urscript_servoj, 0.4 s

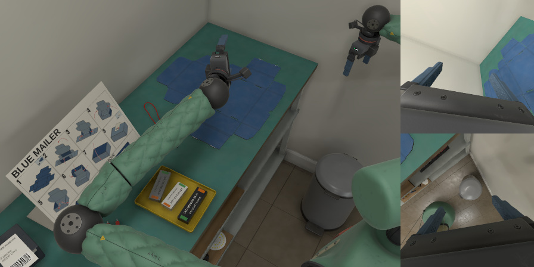R joints 22 96 -11 112 -81 98 -158, 566 -638 169, 0 0 -100, 0 -100 0, 110. L joints 90 33 -75 118 34 -39 -18, 758 -136 344, 63 -77 -11, -22 -3 -98, 110. Torso joints 458. Base. Camera 35 543 1127, 50 -40 -77, -62 -79 1
servoj([0.3896, 1.6722, -0.1943, 1.9623, -1.4085, 1.7120, -2.7638]) # right
rq_move(0) # right
servoj([1.5699, 0.5801, -1.3160, 2.0552, 0.5902, -0.6837, -0.3220]) # left
rq_move(0) # left
set_torso([0.458])
set_base([0.000, 0.000, 0.0000])

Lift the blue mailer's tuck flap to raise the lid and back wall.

servoj([0.3898, 1.6773, -0.2016, 1.9643, -1.4067, 1.7043, -2.7643]) # right
servoj([1.5882, 0.5261, -1.3413, 1.9643, 0.9527, -1.0439, -0.1702]) # left
set_torso([0.460])
set_base([0.000, 0.000, -0.0006])
